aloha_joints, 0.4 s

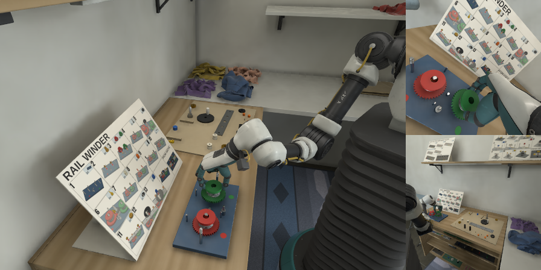R joints 27 7 89 -23 -91 48, 535 -363 76, -1 -1 -100, 58 -82 0, 43, tips 15 15 124, 24 74 125, 6 73 125, -10 43 56, -22 41 51. Torso joints 345. Base. Camera 958 50 642, -57 -62 -54, -74 67 0
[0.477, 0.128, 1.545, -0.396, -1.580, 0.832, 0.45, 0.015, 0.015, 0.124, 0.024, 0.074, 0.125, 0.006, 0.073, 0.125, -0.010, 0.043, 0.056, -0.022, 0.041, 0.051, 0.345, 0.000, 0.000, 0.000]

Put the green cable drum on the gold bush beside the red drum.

[0.474, 0.125, 1.540, -0.400, -1.574, 0.835, 0.30, 0.017, 0.046, 0.116, 0.022, 0.057, 0.121, 0.006, 0.058, 0.121, -0.010, 0.043, 0.055, -0.021, 0.041, 0.051, 0.345, 0.000, 0.000, 0.000]
